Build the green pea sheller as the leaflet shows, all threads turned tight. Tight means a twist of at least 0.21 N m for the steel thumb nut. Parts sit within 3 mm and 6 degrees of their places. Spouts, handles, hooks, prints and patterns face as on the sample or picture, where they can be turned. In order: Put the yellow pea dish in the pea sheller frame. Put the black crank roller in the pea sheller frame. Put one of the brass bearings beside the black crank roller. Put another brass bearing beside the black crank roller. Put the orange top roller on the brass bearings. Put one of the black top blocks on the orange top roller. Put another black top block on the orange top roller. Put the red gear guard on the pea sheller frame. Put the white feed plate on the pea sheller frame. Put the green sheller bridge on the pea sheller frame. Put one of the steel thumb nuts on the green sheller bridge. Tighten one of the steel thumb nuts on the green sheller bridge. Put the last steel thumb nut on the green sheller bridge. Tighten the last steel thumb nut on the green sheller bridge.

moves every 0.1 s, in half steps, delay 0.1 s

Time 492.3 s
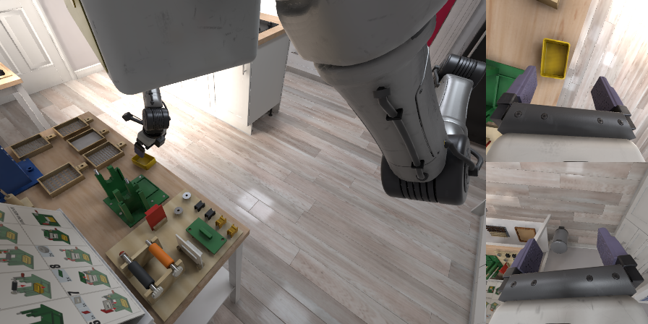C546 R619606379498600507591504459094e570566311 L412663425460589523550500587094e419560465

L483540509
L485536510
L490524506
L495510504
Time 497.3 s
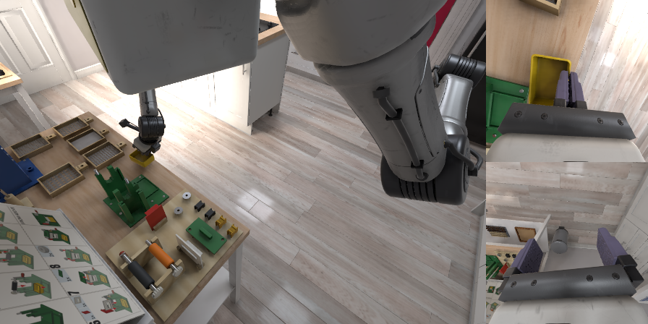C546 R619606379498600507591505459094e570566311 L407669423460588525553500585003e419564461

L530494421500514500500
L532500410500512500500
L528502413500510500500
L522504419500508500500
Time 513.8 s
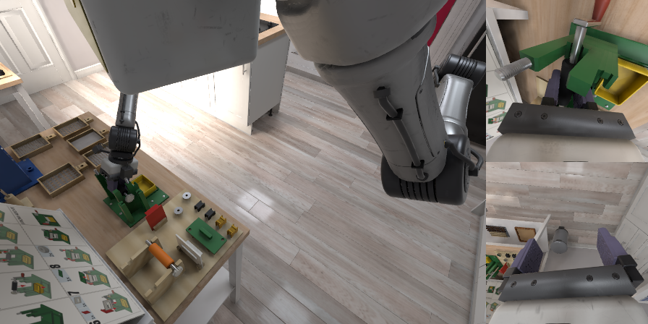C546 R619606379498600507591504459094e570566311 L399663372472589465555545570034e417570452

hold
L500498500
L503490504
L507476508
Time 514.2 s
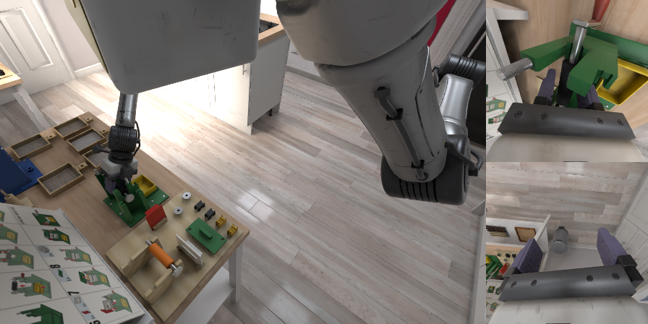C546 R619606379498600507591504459094e570566311 L399662372472589465555545570038e417570453

L510454510
L510436510
L509418505
L512410500500500500496
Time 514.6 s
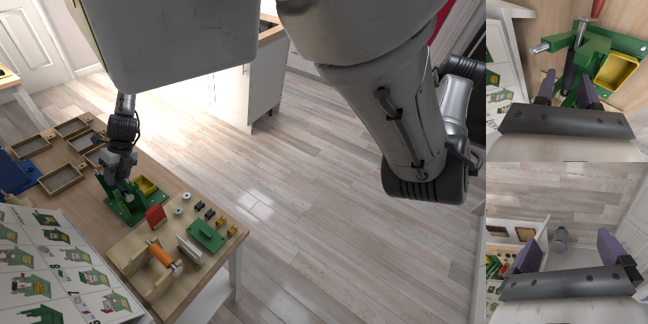C546 R619606379498600507591504459094e570566311 L401649374472589465555545570038e415564459

L529430493503490504500
L547458490505480507500
L566486484508474511500
L575502480509470512500
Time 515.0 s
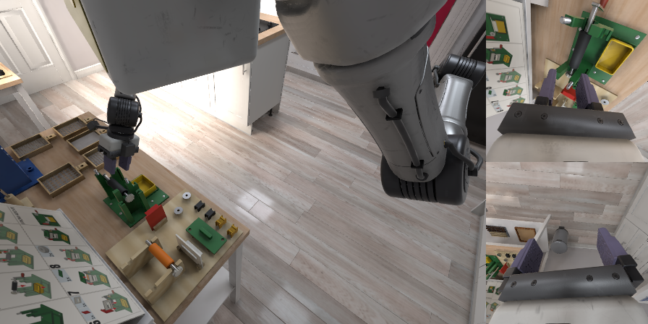C546 R619606379498600507591505459094e570566311 L410639372471589464545545577034e416562462

L582510479511468513500
L584512480510468515500
L583514482510468515500
L584514480511468513500
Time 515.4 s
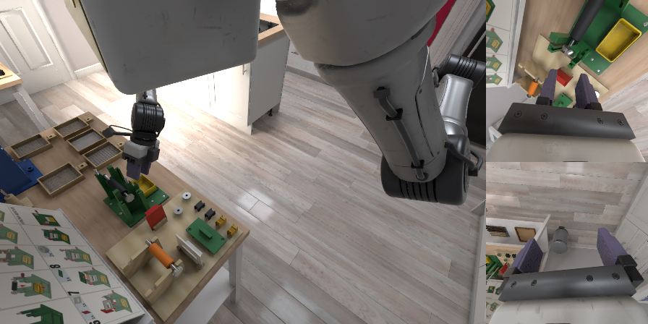C546 R619606379498600507591504459094e570566311 L428641368471589464520542588034e424568458

L584514480511468513500
L584514480509466512500
L586512481509466512500
L583512482511468513500
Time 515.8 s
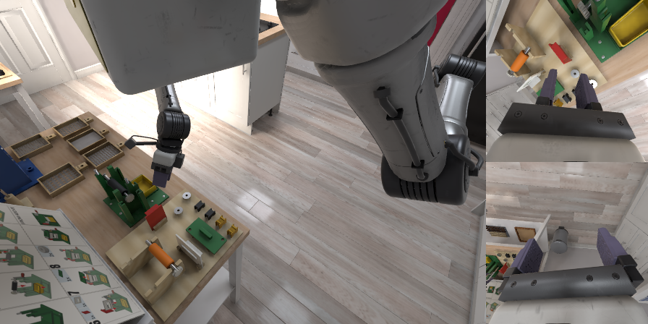C546 R619606379498600507591504459094e570566311 L446644364471589464494536593034e432574452

L584514480511468513500e536526465
L584514480511468513500e535526462
L582512479511468513500e537524461
L583512482509468512500
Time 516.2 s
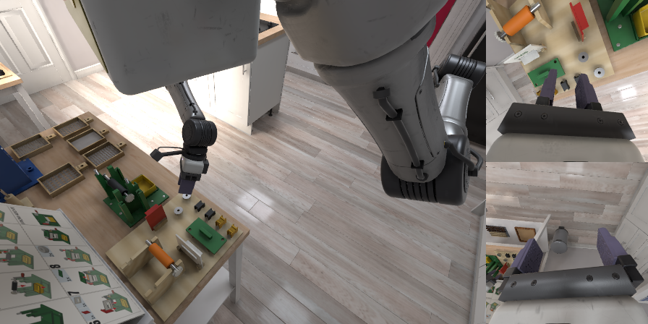C546 R619606379498600507591504459094e570566311 L464647360470589464469526591034e440579444

L583514482509468512500
L579518482511468513500
L569524483511470513500
L558534486509470512500
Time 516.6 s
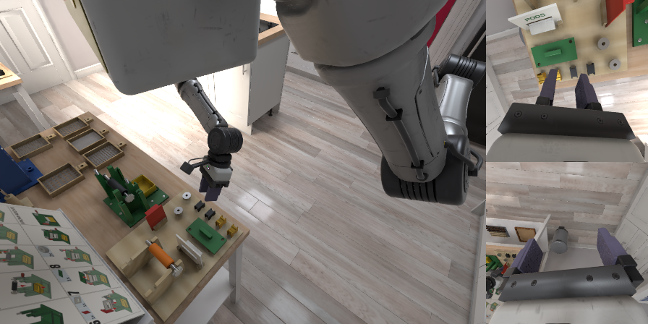C546 R619606379498600507591504459094e570566311 L480651356470588464446516583034e449583435

L543542489509468512500
L532548492511468513500
L521554496511470513500
L513558498510472510500
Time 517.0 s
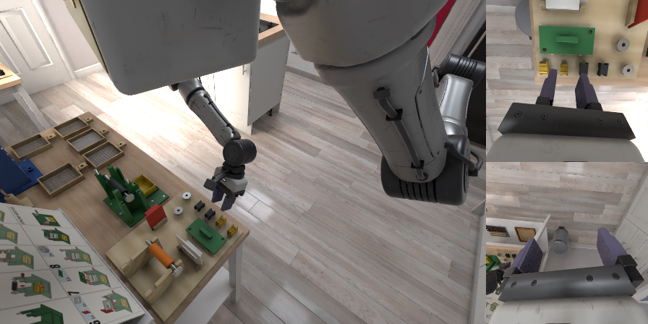C546 R619606379498600507591504459094e570566311 L488661354470588464428503569034e452586427

L504548500506482506500
L500534500
L500516500
hold
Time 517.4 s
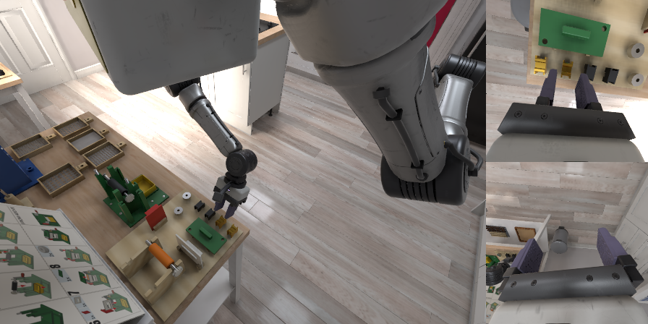C546 R619606379498600507591504459094e570566311 L489669354470588463422500563034e453587422

hold
L499500502
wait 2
L497508496
L495518493
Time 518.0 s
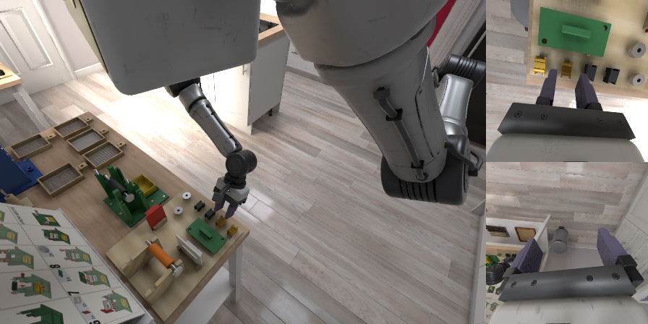C546 R619606379498600507591504459094e570566311 L488669354470588464422500563034e453587422

L491526491
L490530490
L491528491
L493520492
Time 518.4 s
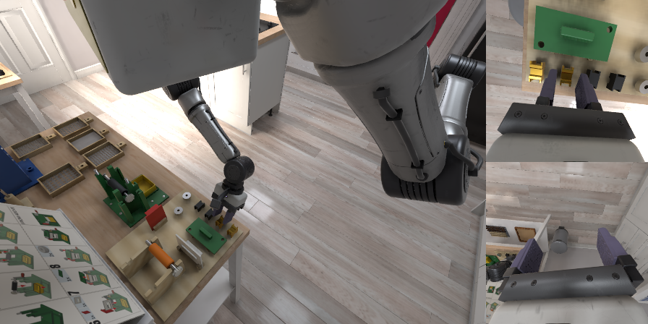C546 R619606379498600507591504459094e570566311 L486675352470588463422500563034e454588417

L496510495
L498504499
hold
L502500501500500500466
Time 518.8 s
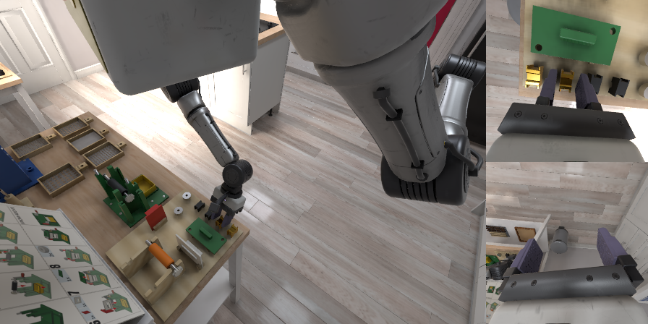C546 R619606379498600507591504459094e570566311 L486676352470588464422500563034e454588416

hold
hold
hold
hold
hold
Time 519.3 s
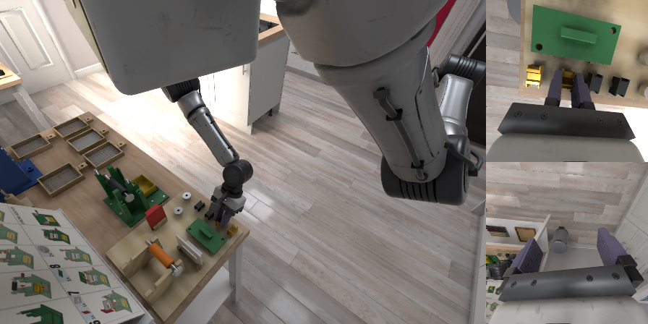C546 R619606379498600507591504459094e570566311 L486676352470588464422500563019e454588416

hold
hold
L500488500
L500474500
L500458500
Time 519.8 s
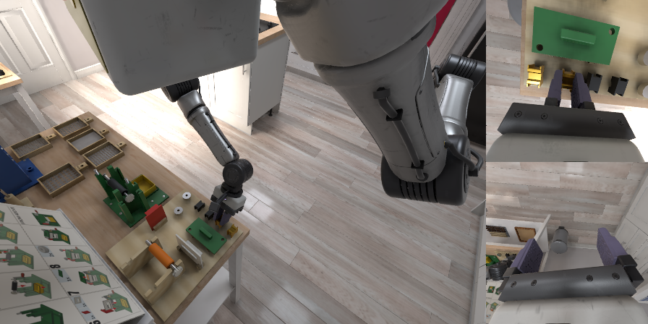C546 R619606379498600507591504459094e570566311 L486674352470588464422500563019e453588418

L500444500
L500424500
L500410500
L500398500
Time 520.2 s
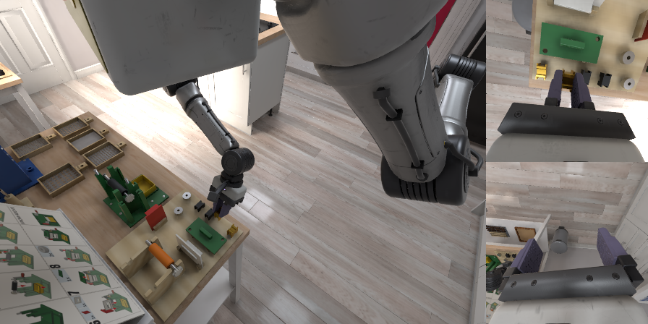C546 R619606379498600507591505459094e570566311 L486659351471588464422500563019e450586425

L496394503
L476402507
L451416514
L421448523
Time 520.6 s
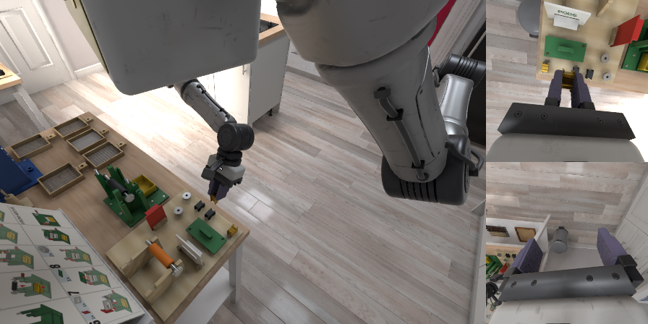C546 R619606379498600507591504459094e570566311 L481638353471588464422500563019e445584434

L404478529e420480540
L394494530
L394500530
L393502532
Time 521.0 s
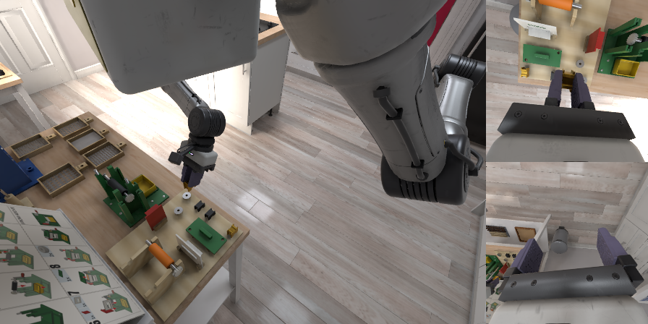C546 R619606379498600507591505459094e570566311 L460635359470588464422500563019e428579443

L393500532
L394500530
L396500531
L395500533
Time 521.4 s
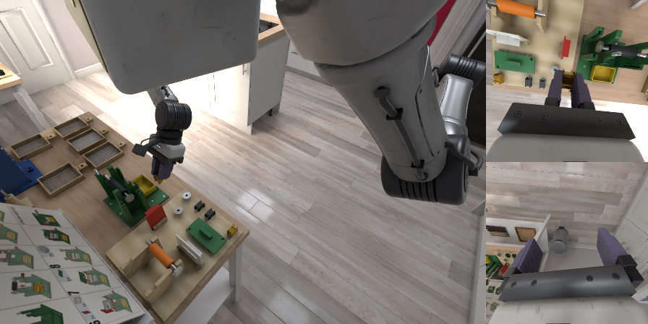C546 R619606379498600507591505459094e570566311 L437635366470588464422500563019e412570450

L395500533
L393500532
L396500531
L393500532
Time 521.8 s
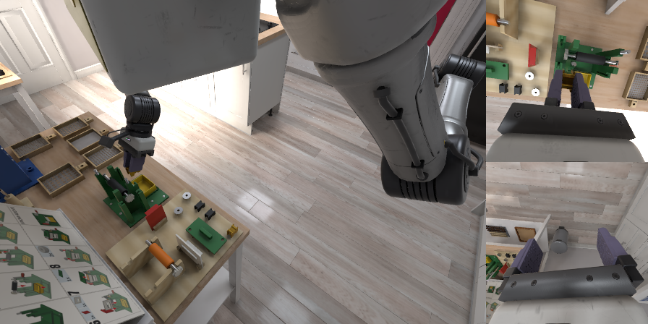C546 R619606379498600507591505459094e570566311 L415635373470588464422500563019e399558457

L397500532
L404500529
L417502525
L442506518
